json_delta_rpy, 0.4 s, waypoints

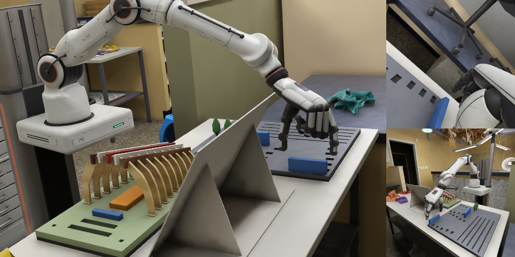R 860 201 89, 3 -15 -99, 98 19 0, 80, tips 21 -3 177, 21 136 178, 9 62 105, -14 57 94, -30 56 85. Base. Camera 1469 -928 575, -64 71 -31, 76 64 -10

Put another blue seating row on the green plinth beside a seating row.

{"arm": {"position": {"x": 0.2, "y": -4.1, "z": -34.6}, "rotation": {"roll": 0.0, "pitch": 0.0, "yaw": -0.5}, "thumb": {"thumb_x": 0.0, "thumb_y": 0.1, "thumb_z": 0.0}, "index": {"index_x": 0.0, "index_y": 0.2, "index_z": 0.0}, "middle": {"middle_x": 0.0, "middle_y": -0.5, "middle_z": -0.5}, "ring": {"ring_x": -0.1, "ring_y": 0.0, "ring_z": 0.1}, "little": {"little_x": -0.4, "little_y": -0.2, "little_z": 0.1}}}
